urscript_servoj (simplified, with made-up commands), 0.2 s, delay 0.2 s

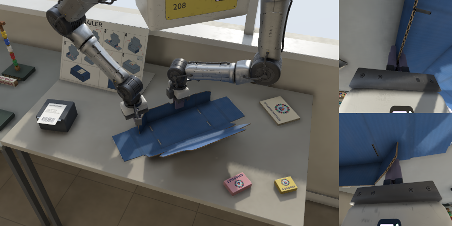R joints -55 23 -28 106 -10 -47 33, -72 -189 821, -1 7 -100, 13 -99 -7, 0. L joints 8 7 -126 92 2 -82 43, -105 -2 827, 0 1 -100, 99 14 0, 3. Torso joints 595. Base. Camera 896 -341 1778, -70 21 -69, 30 95 -2
right: servoj([-0.9545, 0.3935, -0.4941, 1.8461, -0.1712, -0.8270, 0.5722])
right: rq_move(255)
left: servoj([0.1412, 0.1297, -2.1940, 1.6086, 0.0419, -1.4293, 0.7545])
left: rq_move(247)
set_torso([0.595])
set_base([0.000, 0.000, 0.0000])

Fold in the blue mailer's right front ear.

right: servoj([-0.8945, 0.2495, -0.5482, 1.7954, -0.2692, -0.8980, 0.5648])
left: servoj([0.1408, 0.1266, -2.1956, 1.6062, 0.0449, -1.4280, 0.7478])
left: rq_move(255)
set_base([0.000, 0.000, 0.0003])
